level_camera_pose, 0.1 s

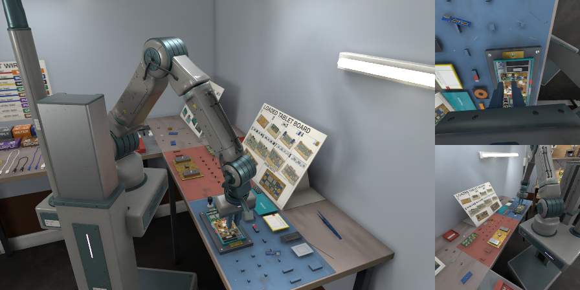R 44 587 722, -5 96 26, -93 5 -36, 15. Base. Camera 636, 0 41 91, 100 0 0
R511647431495596526407505464015 B500500500

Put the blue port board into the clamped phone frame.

R511646431495596526407505464015
